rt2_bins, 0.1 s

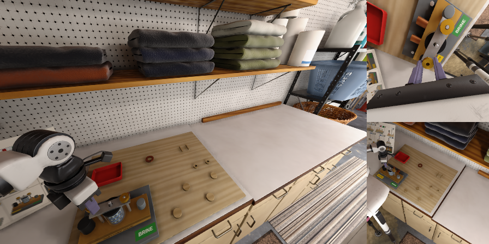R 524 142 167, 0 0 -100, -77 -64 0, 27. Base. Camera 253 -35 556, 79 -33 -51, -39 -92 0

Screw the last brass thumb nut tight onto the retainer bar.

0 128 128 126 128 128 128 226 128 128 128
